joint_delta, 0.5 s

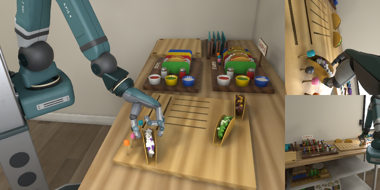R joints 65 16 139 -23 -46, 242 -423 76, -26 -46 -85, 87 -50 0, 30, tips 15 16 124, 15 78 125, 6 43 74. Torso joints 618. Base. Camera -62 -893 495, 47 75 -46, 83 -55 -6

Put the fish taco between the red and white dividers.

R500500500500500487t500509500i500492500m500500500 B500500500
